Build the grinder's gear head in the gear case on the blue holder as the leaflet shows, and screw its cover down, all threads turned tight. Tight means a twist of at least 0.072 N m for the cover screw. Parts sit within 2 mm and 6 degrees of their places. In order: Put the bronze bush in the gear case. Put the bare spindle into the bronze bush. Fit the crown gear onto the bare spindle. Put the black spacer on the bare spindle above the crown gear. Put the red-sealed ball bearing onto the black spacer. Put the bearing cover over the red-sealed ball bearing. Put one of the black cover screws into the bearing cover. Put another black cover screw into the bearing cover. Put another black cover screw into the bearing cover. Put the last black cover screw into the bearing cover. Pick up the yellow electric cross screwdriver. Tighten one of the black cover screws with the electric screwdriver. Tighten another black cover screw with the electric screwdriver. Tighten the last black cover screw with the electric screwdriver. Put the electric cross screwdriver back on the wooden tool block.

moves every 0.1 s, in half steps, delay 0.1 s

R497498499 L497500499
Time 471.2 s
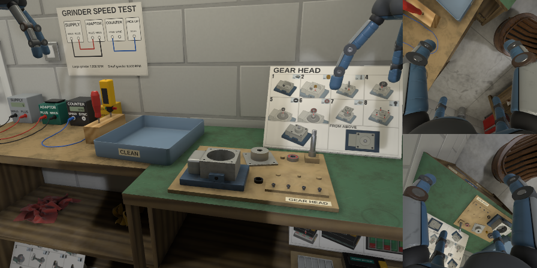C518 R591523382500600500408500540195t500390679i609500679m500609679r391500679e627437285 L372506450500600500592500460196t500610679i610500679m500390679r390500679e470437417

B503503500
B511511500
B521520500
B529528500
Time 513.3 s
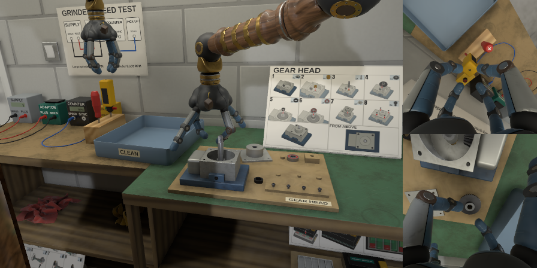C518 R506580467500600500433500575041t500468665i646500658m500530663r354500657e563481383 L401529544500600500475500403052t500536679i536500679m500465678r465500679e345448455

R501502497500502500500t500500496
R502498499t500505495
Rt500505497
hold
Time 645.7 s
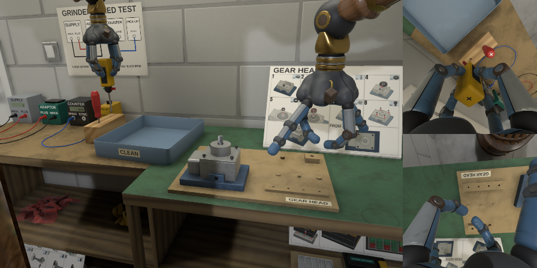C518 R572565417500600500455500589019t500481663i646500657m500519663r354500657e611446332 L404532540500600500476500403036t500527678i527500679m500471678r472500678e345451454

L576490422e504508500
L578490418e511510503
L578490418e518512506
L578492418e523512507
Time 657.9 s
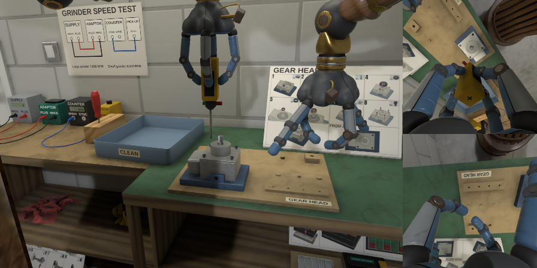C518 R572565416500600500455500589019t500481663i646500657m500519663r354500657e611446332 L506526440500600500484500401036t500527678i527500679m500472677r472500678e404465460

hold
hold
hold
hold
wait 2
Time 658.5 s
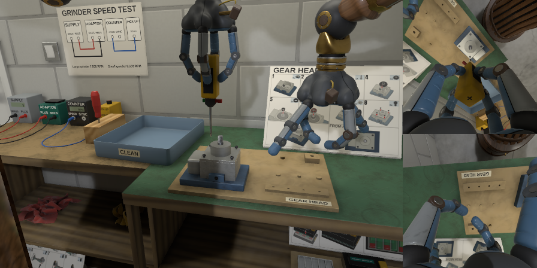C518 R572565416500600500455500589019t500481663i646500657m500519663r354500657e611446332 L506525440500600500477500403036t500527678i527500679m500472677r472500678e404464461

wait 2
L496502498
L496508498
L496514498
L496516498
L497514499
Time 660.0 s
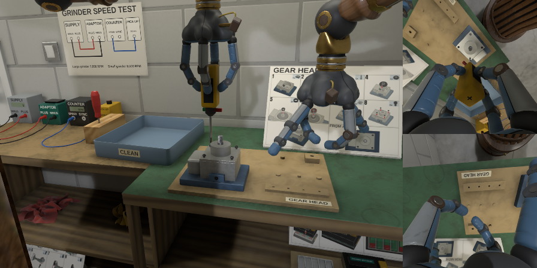C518 R572565416500600500455500589019t500481663i646500657m500519663r354500657e611446332 L506531440500600500477500403036t500527678i527500679m500472677r472500678e403468459

L496504498
L497506499
L497508499
hold
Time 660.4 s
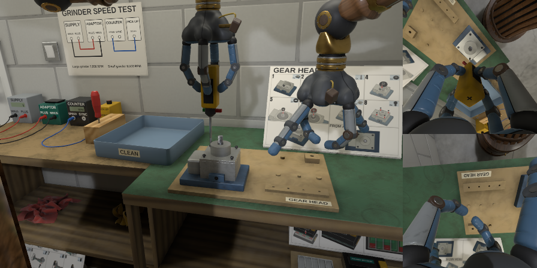C518 R572565416500600500455500589019t500481663i646500657m500519663r354500657e611446332 L506531440500600500477500403036t500527678i527500678m500472677r472500678e403468459

hold
hold
hold
hold
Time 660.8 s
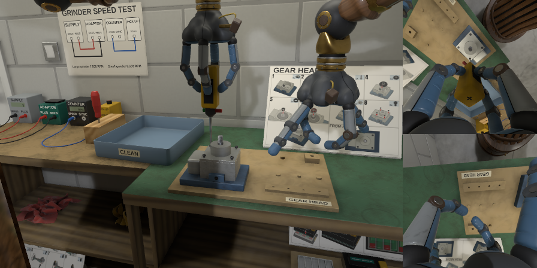C518 R572565416500600500455500589019t500481663i646500657m500519663r354500657e611446332 L506531440500600500477500403036t500527678i527500678m500472677r472500678e403468459

hold
L496504498
L496500498e499494503
L497498499500490500500
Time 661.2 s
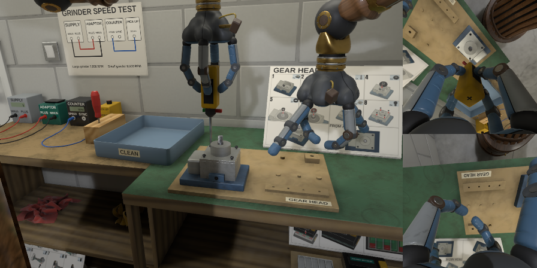C518 R572565416500600500455500589019t500481663i646500657m500519663r354500657e611446332 L506531440500600500477500403036t500527678i527500678m500472677r472500678e403468459

L497498499500478500500
L497496499500474500500
L497496499502478499500
L496494498502486499500
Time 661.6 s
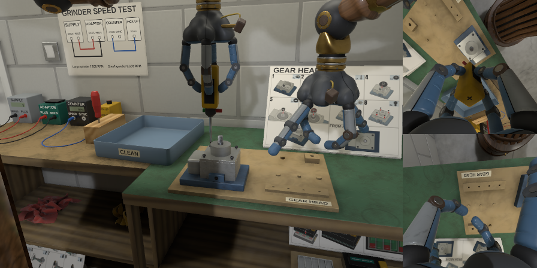C518 R572565416500600500455500589019t500481663i646500657m500519663r354500657e611446332 L506531440499600500490500401036t500527678i527500679m500472677r472500678e403469459

L496492498500492500500
L497488499t499480489i470501482
L499484498
L496482498500508500500
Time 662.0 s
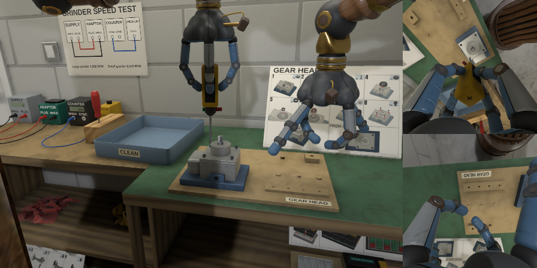C518 R572565416500600500455500589019t500481663i646500657m500519663r354500657e611446332 L506530440499600500497500400036t500527678i527500679m500472677r472500678e404470458

L496484498500514500500e503482508
L496482498500518500500
L496480498500522500500
L497482499500520500500
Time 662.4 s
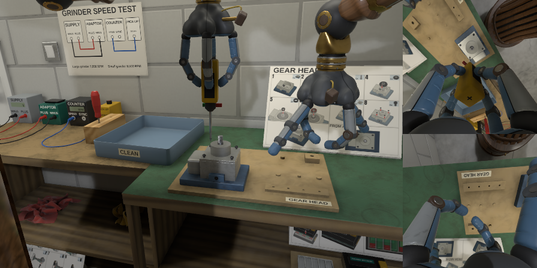C518 R572565416500600500455500589019t500481663i646500657m500519663r354500657e611446332 L506527440499600500488500401036t500527678i527500678m500472677r472500678e404467459

L497486499500516500500
hold
hold
hold
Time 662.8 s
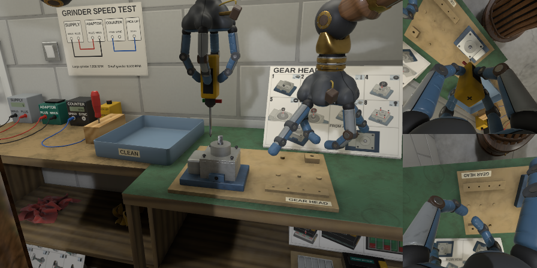C518 R572565416500600500455500589019t500481663i646500657m500519663r354500657e611446332 L506525440499600500477500403036t500527678i527500678m500472677r472500678e404464460

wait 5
L497502499
L497508499
L496514498
L496516498
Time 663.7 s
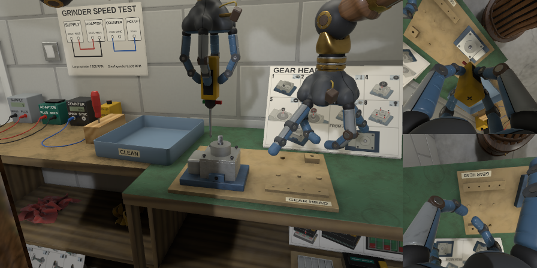C518 R572565416500600500455500589019t500481663i646500657m500519663r354500657e611446332 L506526440499600500477500403036t500527678i527500678m500472677r472500678e404465460

L496514498
L497510499
L497506499
L496502498
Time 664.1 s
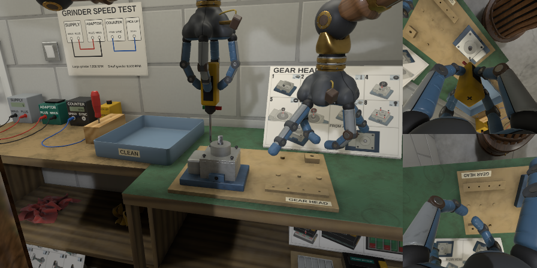C518 R572565416500600500455500589019t500481663i646500657m500519663r354500657e611446332 L506530440499600500477500403036t500527678i527500678m500472677r472500678e404467459

L496500498e499496503
L497500499t499480489m499526486e501496502
L497500499e503498501
L496502498
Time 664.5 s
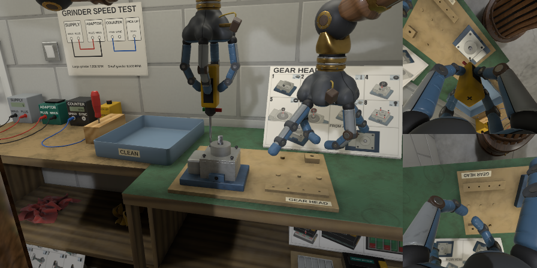C518 R572565416500600500455500589019t500481663i646500657m500519663r354500657e611446332 L506531440499600500477500403036t500527678i527500678m500472678r472500678e404467459

L496502498
L497504499
L497506499
L497508499
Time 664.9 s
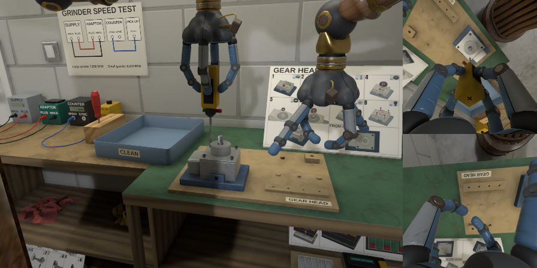C518 R572565416500600500455500589019t500481663i646500657m500519663r354500657e611446332 L506532440499600500477500403036t500527678i527500678m500472678r472500678e404467459

hold
hold
hold
hold
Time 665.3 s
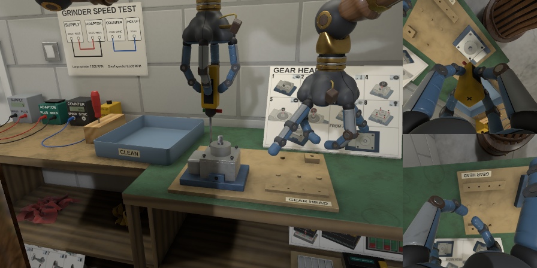C518 R572565416500600500455500589019t500481663i646500657m500519663r354500657e611446332 L506532440499600500477500403036t500527678i527500678m500472678r472500678e404467459

hold
hold
L496502498
L496500498
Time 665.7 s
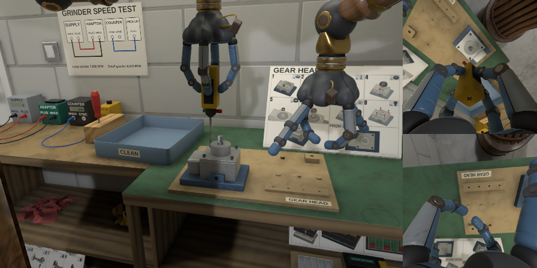C518 R572565416500600500455500589019t500481663i646500657m500519663r354500657e611446332 L506532440499600500477500403036t500527678i527500678m500472678r472500678e404467459

L497498499499490498500
L497498499499478498500
L496496498502474499500
L496494498502478499500
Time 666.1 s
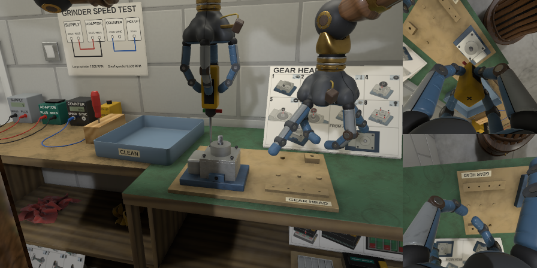C518 R572565416500600500455500589019t500481663i646500657m500519663r354500657e611446332 L506532440500600500485500401036t500527678i527500678m500472678r472500678e403469459

L498494497500486500500
L497494499500492500500
L497488499e503490505
L497482499
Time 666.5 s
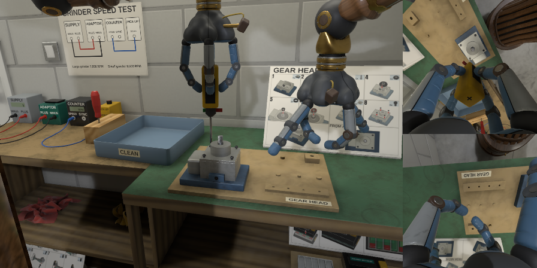C518 R572565416500600500455500589019t500481663i646500657m500519663r354500657e611446332 L506531440500600500497500400036t500527678i527500678m500472678r472500678e404470458

L496482498500508500500
L496484498500514500500
L496482498500518500500
L496480498500522500500
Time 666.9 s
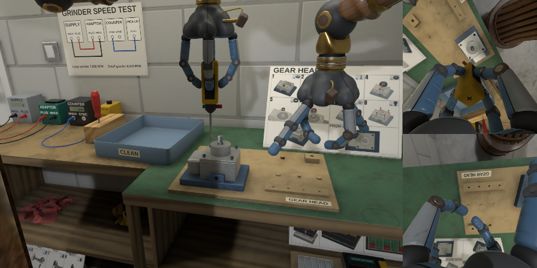C518 R572565416500600500455500589019t500481663i646500657m500519663r354500657e611446332 L506528440500600500492500400036t500527678i527500678m500472678r472500678e404468459

L497482499500520500500
L497486499500516500500
hold
L496494498
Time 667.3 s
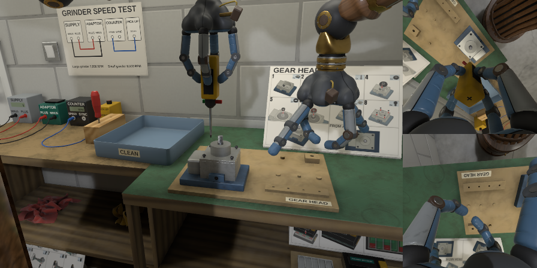C518 R572565416500600500455500589019t500481663i646500657m500519663r354500657e611446332 L506525440499600500477500403036t500527678i527500678m500472678r472500678e404465460

hold
hold
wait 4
L497502499
L497510499e502500499
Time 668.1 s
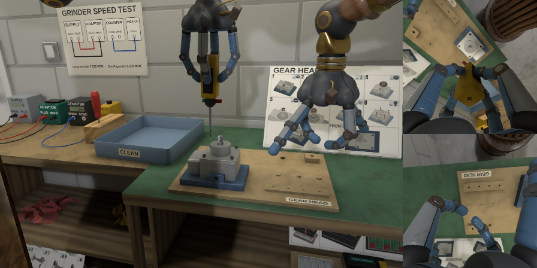C518 R572565416500600500455500589019t500481663i646500657m500519663r354500657e611446332 L506525440499600500477500403036t500527678i527500678m500472678r472500678e404465460

L497514499e502502499
L497514499e501506497
L497512499e501506497
L497508499e501504497
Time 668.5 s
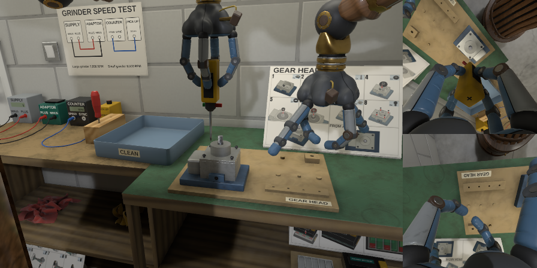C518 R572565416500600500455500589019t500481663i646500657m500519663r354500657e611446332 L506528440499600500477500403036t500527678i527500678m500472678r472500678e404466460

L496506498e502504499
L496504498e502502499
Le502502499
L497500499
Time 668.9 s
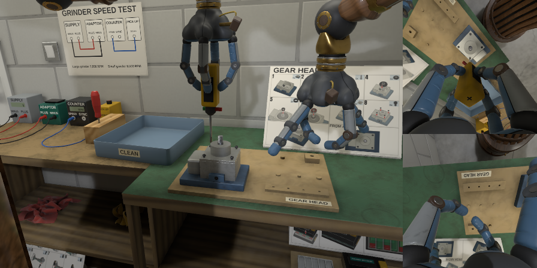C518 R572565416500600500455500589019t500481663i646500657m500519663r354500657e611446332 L506531440499600500477500403036t500527678i527500678m500472678r472500678e404467459

L496502498
L496500498
L497500499
L497502499
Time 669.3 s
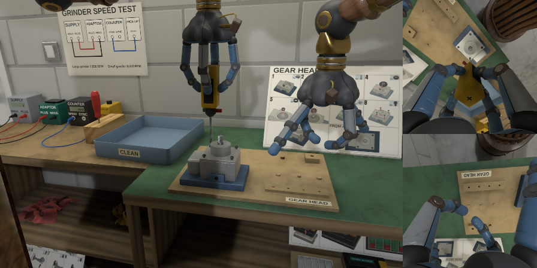C518 R572565416500600500455500589019t500481663i646500657m500519663r354500657e611446332 L506531440499600500477500403036t500527678i527500678m500472678r472500678e404467459

L497504499
L497502499
hold
L496504498
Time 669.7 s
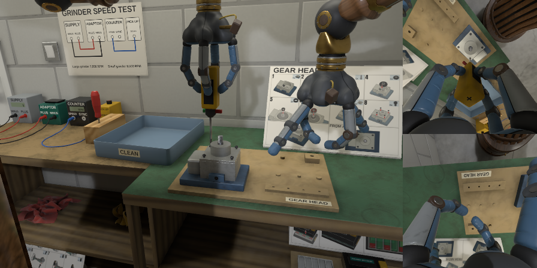C518 R572565416500600500455500589019t500481663i646500657m500519663r354500657e611446332 L506532440499600500477500403036t500527678i527500678m500472678r472500678e404468459

hold
hold
hold
hold
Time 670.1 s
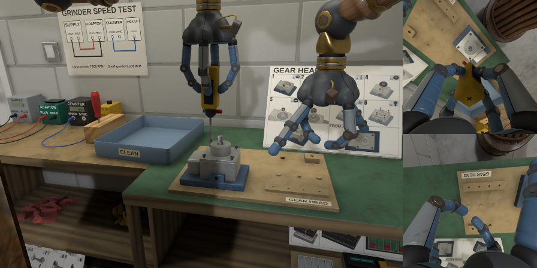C518 R572565416500600500455500589019t500481663i646500657m500519663r354500657e611446332 L506532440499600500477500403036t500527678i527500678m500472678r472500678e404468459

hold
hold
hold
hold
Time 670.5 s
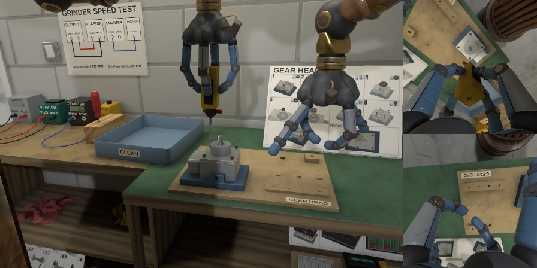C518 R572565416500600500455500589019t500481663i646500657m500519663r354500657e611446332 L506532440499600500477500403036t500527678i527500678m500472678r472500678e404468459

hold
hold
hold
hold
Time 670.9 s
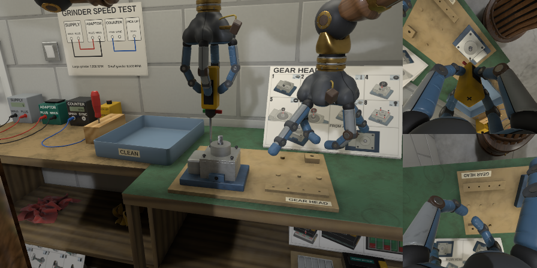C518 R572565416500600500455500589019t500481663i646500657m500519663r354500657e611446332 L506532440499600500477500403036t500527678i527500678m500472678r472500678e404468459

hold
hold
hold
hold
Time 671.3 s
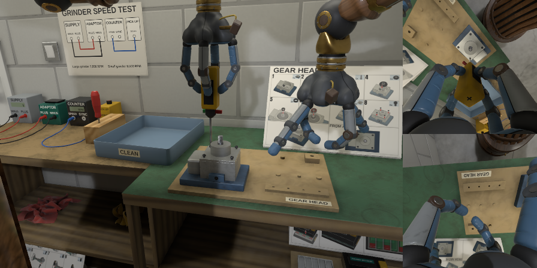C518 R572565416500600500455500589019t500481663i646500657m500519663r354500657e611446332 L506532440499600500477500403036t500527678i527500678m500472678r472500678e404468459

hold
Lt499480489i470501482m501526486r529501484
hold
hold
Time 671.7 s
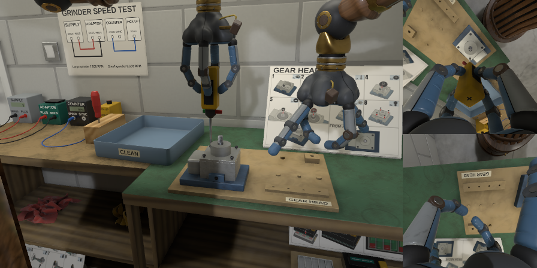C518 R572565416500600500455500589019t500481663i646500657m500519663r354500657e611446332 L506532440499600500477500403036t500527678i527500678m500472678r472500678e404468459

hold
hold
hold
hold
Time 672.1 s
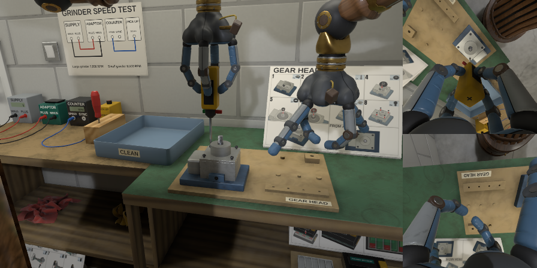C518 R572565416500600500455500589019t500481663i646500657m500519663r354500657e611446332 L506532440499600500477500403036t500527678i527499678m499472678r472501678e404468459

Lt499480489r529499483
hold
hold
Lt499480489i471504482m504526485r529498483
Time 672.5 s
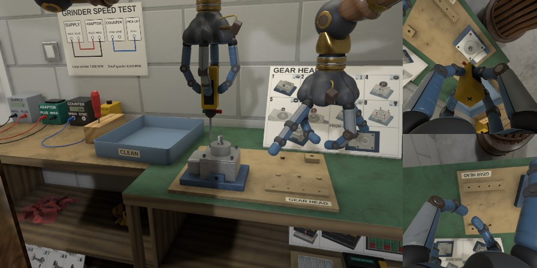C518 R572565416500600500455500589019t500481663i646500657m500519663r354500657e611446332 L506532440499600500477500403036t500527678i527499678m498472678r472501678e404468459

Lt499481489
Lt499481489i471504483r529497483
Lt499480489m505526486
Lt499480489i471504483
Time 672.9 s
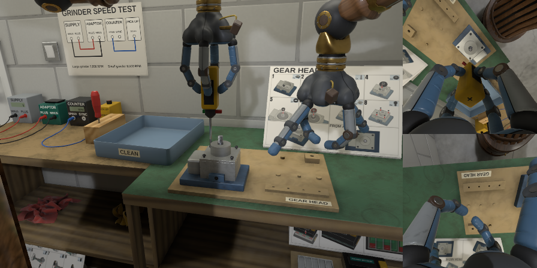C518 R572565416500600500455500589019t500481663i646500657m500519663r354500657e611446332 L506532440499600500478500403036t500527678i527499678m498472677r472501678e404468459

Lt499481490
Lt499481490
L497498499t499481490i471505483
L497496499t498481490r529497484
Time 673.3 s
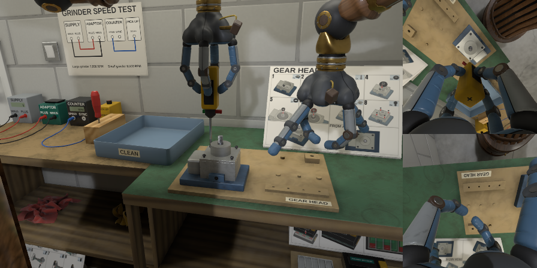C518 R572565416500600500455500589019t500481663i646500657m500519663r354500657e611446332 L506532440499600500477500403036t500527678i527499678m499472678r472501678e404468459

L499494498499490498500t498480489r530496483
L499494498499480498500t498480489
L497492499502478499500t498480489e503502498
L496492498502478499500t498480489i470503482r529498483e503498501
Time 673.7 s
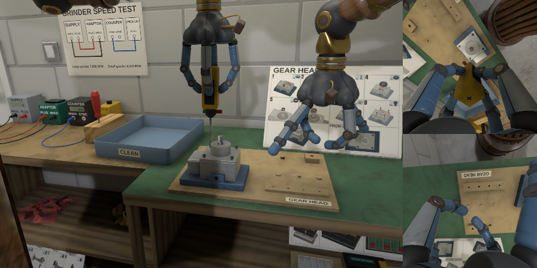C518 R572565416500600500455500589019t500481663i646500657m500519663r354500657e611446332 L506532440499600500488500401036t500527678i528501679m501472678r473499678e403469458

L498490497500486500500t498480490m501527486r528499484
L496492498500494500500t498481489m499527485r528500484
L497488499t498481489i469501481r528501484
L497482499t499481489i469501482
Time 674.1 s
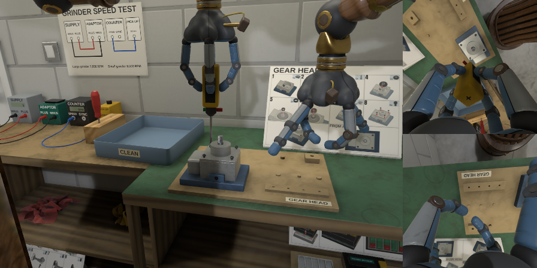C518 R572565416500600500455500589019t500481663i646500657m500519663r354500657e611446332 L506531440499600500497500400036t500527678i528501679m502472678r473498678e404469458

L498468497t499481489m499527485
L500456493t499481489
L508448479500506500500t499481489i469500481m499527485r528501484
L519446459500512500500t499481489m498527485e537452514
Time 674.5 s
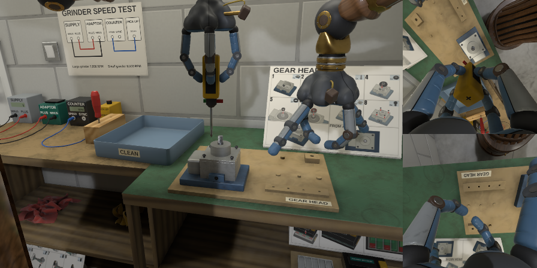C518 R572565416500600500455500589019t500481663i646500657m500519663r354500657e611446332 L507524439500600500496500400036t500527678i528501679m502472678r473499678e405467459

L533460437500516500500t499481489e556440514
L542478420500520500500t499481490i469500482e569460501
L539498423500520500500t499481490r528501484e565490490
L531516440500516500500e550506485
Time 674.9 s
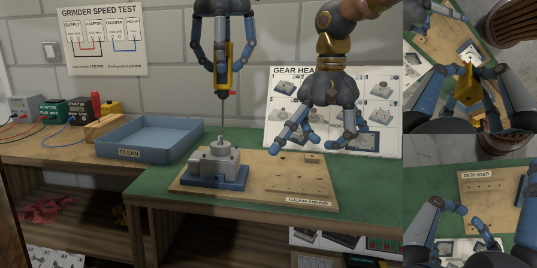C518 R572565416500600500455500589019t500481663i646500657m500519663r354500657e611446332 L515517425500600501483501401036t500527678i528501679m501472678r473499678e416458461

L515530464499510498500e526518486
L504532483499506498500e508518490
L497520495e501514494
Le502504499
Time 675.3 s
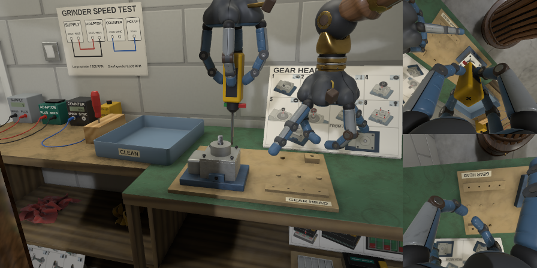C518 R572565416500600500455500589019t500481663i646500657m500519663r354500657e611446333 L519524418499600501476501403036t500527678i528501679m501472678r473499678e423460458

L497498499
hold
Lt499481490i469499482m498527485r528502484
hold
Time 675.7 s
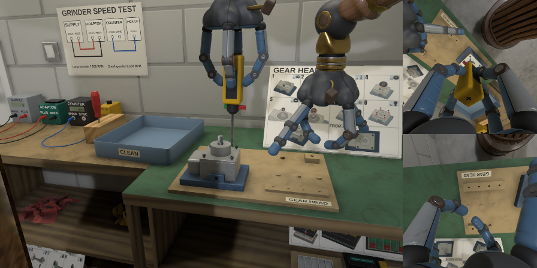C518 R572565416500600500455500589019t500481663i646500657m500519663r354500657e611446332 L519524418500600501476500403036t500527678i528500679m501472678r473499678e423461458

hold
hold
hold
hold
L496502498
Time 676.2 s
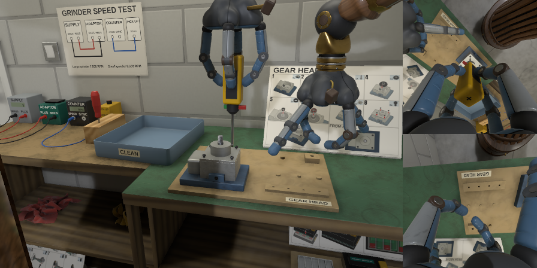C518 R572565416500600500455500589019t500481663i646500657m500519663r354500657e611446332 L519524419500600500476500403036t500527678i528500678m500472678r473500678e423461458

L494508499
L496514500
L497514499
L497512499
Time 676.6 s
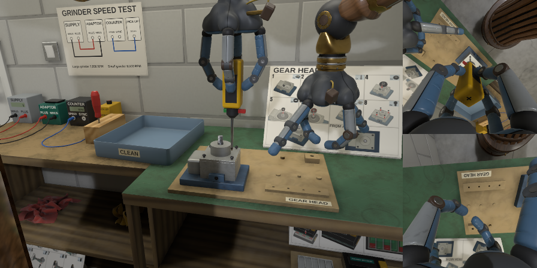C518 R572565416500600500455500589019t500481663i646500657m500519663r354500657e611446332 L518527419500600501476500403036t500527678i528500678m500472678r473500678e422462458

L496510498
L496506498
L496504498
hold
